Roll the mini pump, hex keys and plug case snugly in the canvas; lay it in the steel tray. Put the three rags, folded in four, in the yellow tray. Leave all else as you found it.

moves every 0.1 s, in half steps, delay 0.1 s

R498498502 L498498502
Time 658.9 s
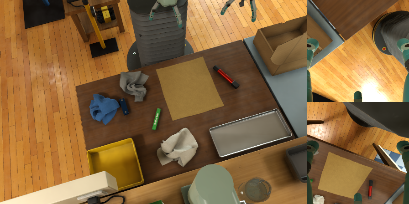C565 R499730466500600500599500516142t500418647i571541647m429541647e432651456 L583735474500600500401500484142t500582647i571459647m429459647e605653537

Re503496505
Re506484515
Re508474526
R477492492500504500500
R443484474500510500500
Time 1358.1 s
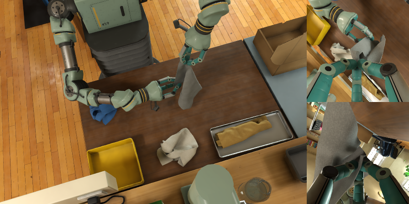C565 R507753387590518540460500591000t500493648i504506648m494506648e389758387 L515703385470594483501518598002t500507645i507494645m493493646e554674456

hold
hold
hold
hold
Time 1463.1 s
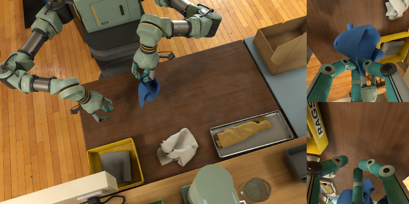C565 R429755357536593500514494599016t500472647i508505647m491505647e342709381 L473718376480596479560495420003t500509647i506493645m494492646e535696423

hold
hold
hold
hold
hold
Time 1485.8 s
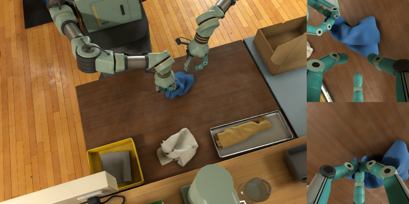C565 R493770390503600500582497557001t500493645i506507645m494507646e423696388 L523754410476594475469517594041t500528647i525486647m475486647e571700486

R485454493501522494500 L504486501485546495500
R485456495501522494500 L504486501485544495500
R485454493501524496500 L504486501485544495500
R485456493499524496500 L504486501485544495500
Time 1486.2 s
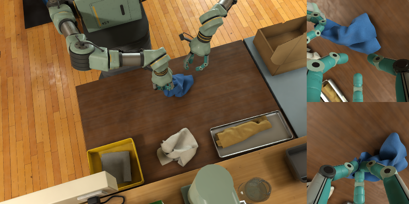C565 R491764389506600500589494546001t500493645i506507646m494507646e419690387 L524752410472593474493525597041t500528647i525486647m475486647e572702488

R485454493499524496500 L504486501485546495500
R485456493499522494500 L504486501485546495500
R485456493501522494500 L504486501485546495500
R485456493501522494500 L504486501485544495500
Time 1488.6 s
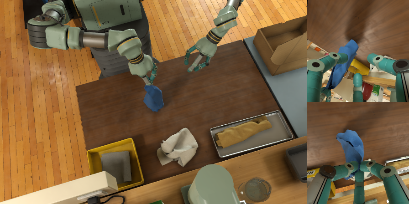C565 R477726379522597495590478463001t500493645i507507646m494507646e395662391 L522746404445576464582557494041t500528647i525486647m475486647e573710493

R478460488505530493500e478474512 L489496490466540494500
R478460488505530493500e479474515 L489496490466540494500
R478460488505530493500 L489496490468540495500
R477460490505530493500 L490496488468538495500
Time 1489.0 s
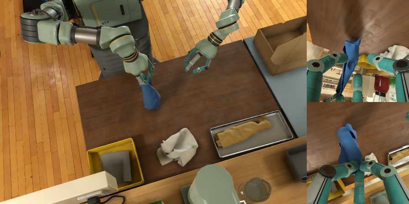C565 R474721377525597494582476448001t500493645i507507646m494507646e390657393 L521746403439571463579551467041t500528647i525486647m475486647e573710493

R477460490505530493500 L490496488468538495500
R478458488505530493500 L489496490468538495500
R478460488505528493500e479490505 L489496490468538495500
R479462490507528495500e482500499 L484498489470532497500
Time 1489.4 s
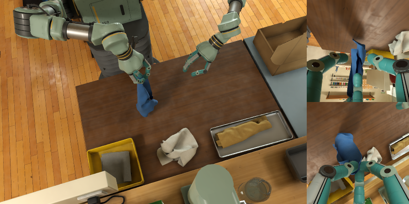C565 R471715375528596493572474435001t500493645i507507646m494507646e386654395 L520746401434566465571542444041t500528647i525486647m475486647e573712491

R479468490509526495500 L480498488470526497500
R481474491509526495500 L474500487472522497500
R481476491509526495500e487504496 L471500489472520497500
R483476493509526495500e487508492 L471500489472518497500
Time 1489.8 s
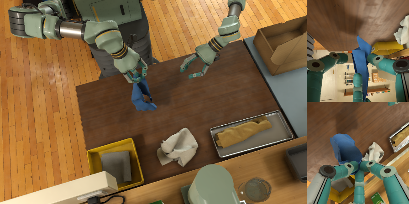C565 R469710373529595493561476425001t500493645i507507646m494507646e383653396 L517746399429562465562531428041t500528647i525486647m475486647e572713489

R483476493509526495500 L471502489472518497500
R483476493509526493500 L471500489472516499500
R483476493509526495500e488504496 L471500489472518499500
R481476493509526495500e487510492 L471500489472518499500
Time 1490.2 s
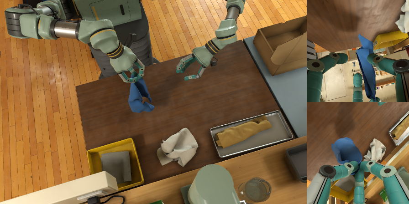C565 R467707372531595493549478416001t500493645i507507646m494507646e380653395 L512746397427557463555519419041t500528647i525486647m475486647e572715487

R483476493509524495500 L471502489474516498500
R487482494507518495500 L479500492482512499500
hold
hold
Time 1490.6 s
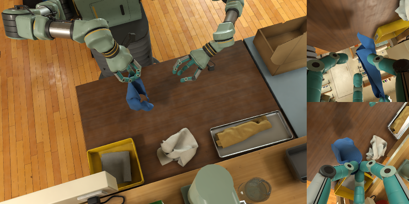C565 R465704370532594494538481410001t500493645i507507646m494507646e378654395 L509746395424553463548508413041t500528647i525486647m475486647e572718485

R496496501500502500500 L496498501498500500500
hold
hold
hold
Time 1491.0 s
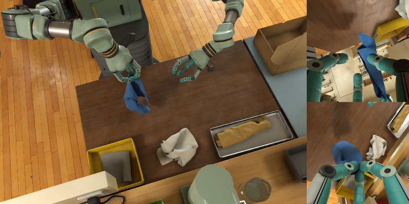C565 R464704370532594494537481409001t500493645i507507646m494507646e377654395 L508747395423552462548507413041t500528647i525486647m475486647e572718485

R498498502
L498496502
hold
hold
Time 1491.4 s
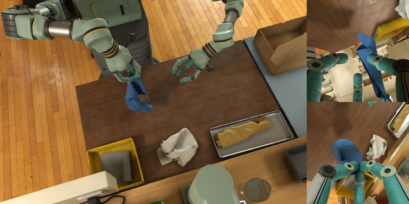C565 R464704370532594494537481409001t500493645i507507646m494507646e378653395 L508747395424552462548507413041t500528647i525486647m475486647e572718485

R492492501502508498500 L490498496492506499500
R488486498505514497500e496504497 L483498493484510499500
R488484496505514497500e495506495 L483500493484510499500
L487498496
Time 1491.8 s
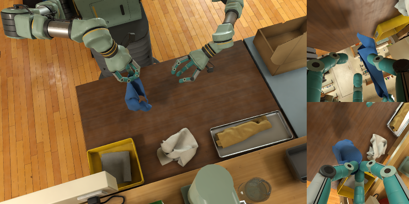C565 R464703370533594493533482407001t500493645i507507646m494507646e377653395 L507747394423551462545503411041t500528647i525486647m475486647e572718485

hold
hold
hold
hold
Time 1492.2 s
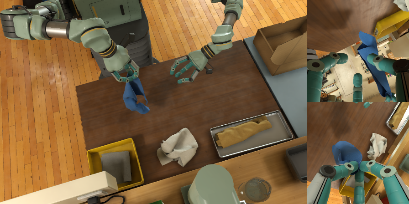C565 R463702369533594493531483406001t500493645i507507646m494507646e376654395 L506747394422550462544500410041t500528647i525486647m475486647e572719484

hold
R495498503
hold
R495498503
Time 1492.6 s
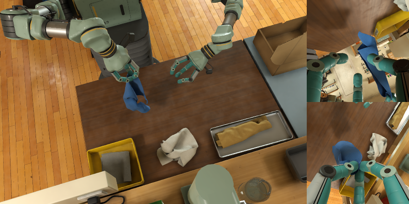C565 R463702370533594494531483406001t500493645i507507646m494507646e376654395 L506747394422550462544500410041t500528647i525486647m475486647e572719484

hold
R496498501
hold
hold
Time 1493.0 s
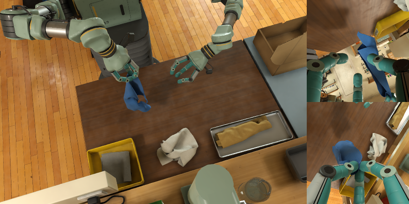C565 R463702370533594493531483406001t500493645i507507646m494507646e376654395 L506747394422550462544500410041t500528647i525486647m475486647e572719484

hold
hold
hold
hold
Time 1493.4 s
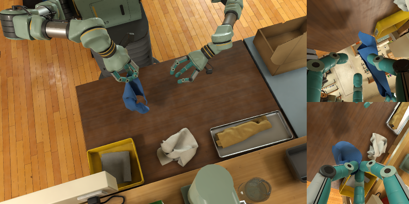C565 R463702370533594493531483406001t500493645i507507646m494507646e376654395 L506747394422550462544500410041t500528647i525486647m475486647e572719484

hold
hold
hold
hold
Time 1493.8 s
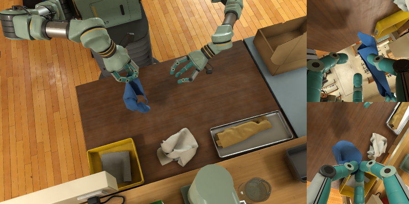C565 R463702370533594493531483406001t500493645i507507646m494507646e376654395 L506747394422550462544500410041t500528647i525486647m475486647e572719484

hold
hold
hold
hold
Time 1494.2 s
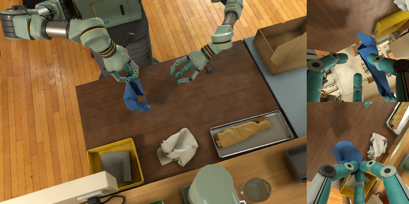C565 R463702370533594493531483406001t500493645i507507646m494507646e376654395 L506747394422550462544500410041t500528647i525486647m475486647e572719484

hold
hold
hold
R498496502500498500500
R498496502498490500500 L492498497500504502500
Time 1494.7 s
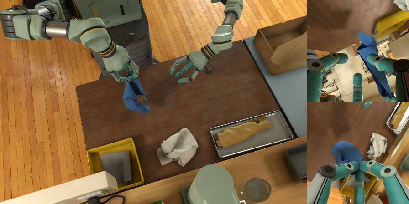C565 R463702370533594493531483406001t500493645i507507646m494507646e376654395 L506747394422550462544500410041t500528647i525486647m475486647e572719484

R498498502494478501500 L487498492499506506500
R496498501489470502500 L484500487497510508500
R496498501488466502500 L480500485496510510500
R496498501486464502500 L480500485496510510500
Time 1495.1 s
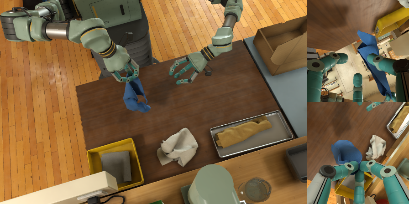C565 R463702369533594494541480411001t500493645i507507646m494507646e376655394 L505747392419547464541501409041t500528647i525486647m475486647e571720482

R497498504486464502500 L480500485496510510500
R497498504488462502500 L480500485496512510500
R498496502488462502500 L480500485496512510500
R498496502488464502500 L480500485496510512500e488532465
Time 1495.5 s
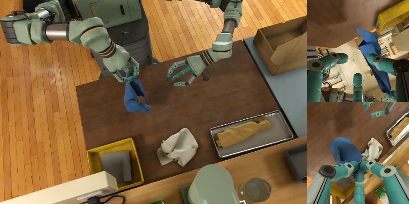C565 R463702370533594494557475422001t500493645i507507646m494507646e376657392 L502747390415542468535501406041t500528647i525486647m475486647e570723478

R496498501488464502500 L480500485496510512500e486538465
R496498501486464502500 L480500485496510512500e484540465
R497498504486462502500 L480500485498510510500e482538462
R498498502485462504500 L480500485498510510500e482536462
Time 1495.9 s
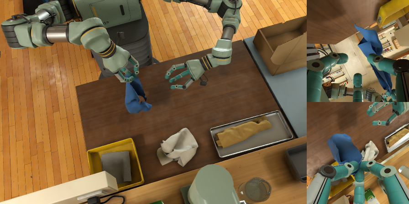C565 R463702370534594494572470437001t500493645i507507646m494507646e376659390 L499747387411536473530501405041t500528647i525486647m475486647e568728473

R498498502487464504500 L480500485496510510500e480538462
R498498502488464502500 L480500485496512510500
R498496502488464502500 L480500485496512512500
R496496501488464502500 L480500485496510510500e476536462
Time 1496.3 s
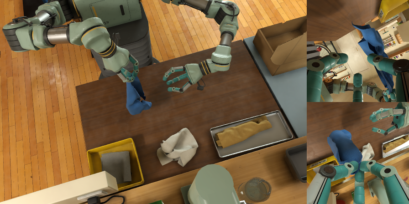C565 R463702370533594494583468454001t500493645i507507646m494507646e376661389 L497748385408531477524502403041t500528647i525486647m475486647e566733468

R496498501488462502500 L480500485496510510500e472542461
R496496501488462502500 L480500485496510510500e468548460
R498498502488462502500 L480500485496510510500e466548460
R498498502486464502500 L480500485498510512500e462552459
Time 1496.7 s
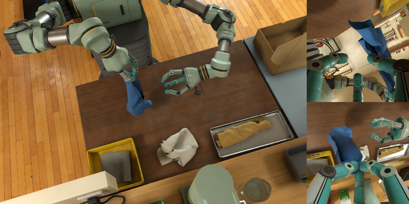C565 R463702369533594495591467474001t500493645i507507646m494507646e376664387 L494748382405526482518501402041t500528647i525486647m475486647e562739463

R498498502486464502500 L480502485498510512500e460550459
R497498504486464502500 L480500485496512512500e459546457
R495498503488466502500 L480500485496510510500e458544459
R495498503491474503500 L484500489e467532468
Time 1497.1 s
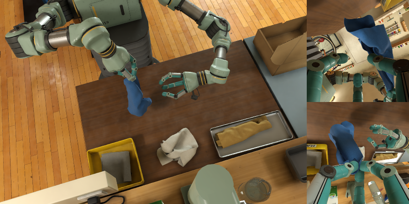C565 R463702369533594494594466494002t500493645i507507646m494507646e377666386 L491748380403520488513500401041t500528647i525486647m475486647e557746457

L489500494499504504500
R498496502 L494498499
hold
hold
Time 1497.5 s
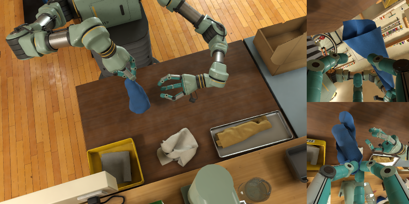C565 R463702369533594494594467504002t500493645i507507646m494507646e377667386 L490748379402517490510500401041t500528647i525486647m475486647e553750454

hold
hold
hold
hold
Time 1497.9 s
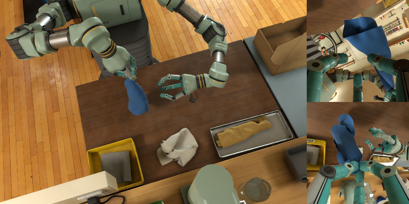C565 R463702369533594494594467504002t500493645i507507646m494507646e377667386 L490748379402517490510500401041t500528647i525486647m475486647e553750454

hold
hold
hold
hold
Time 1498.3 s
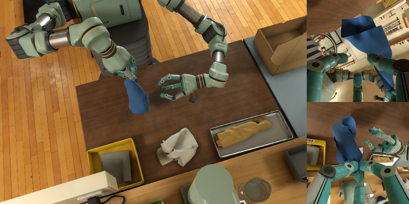C565 R463702369533594494594467504002t500493645i507507646m494507646e377667386 L490748379402517490510500401041t500528647i525486647m475486647e553750454

hold
hold
hold
hold
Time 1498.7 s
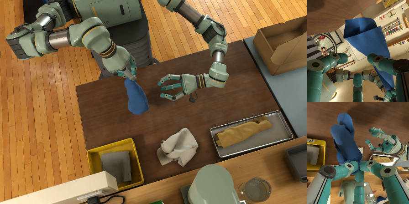C565 R463702369533594494594467504002t500493645i507507646m494507646e377667386 L490748379402517490510500401041t500528647i525486647m475486647e553750454

hold
hold
hold
hold
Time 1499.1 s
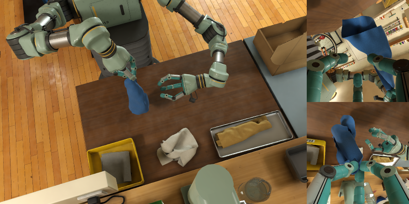C565 R463702369533594494594467504002t500493645i507507646m494507646e377667386 L490748379402517490510500401041t500528647i525486647m475486647e553750454

hold
hold
hold
hold
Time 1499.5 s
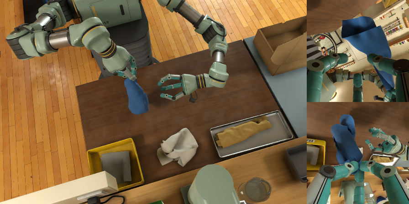C565 R463702369533594494594467504002t500493645i507507646m494507646e377667386 L490748379402517490510500401041t500528647i525486647m475486647e553750454

hold
hold
hold
hold
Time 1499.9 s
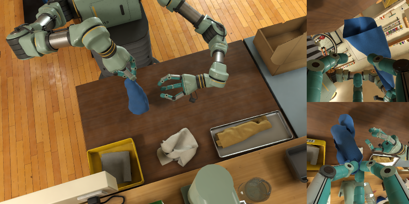C565 R463702369533594494594467504002t500493645i507507646m494507646e377667386 L490748379402517490510500401041t500528647i525486647m475486647e553750454

hold
hold
hold
hold
R491500503504508499500 L494496499501502496500e492508485
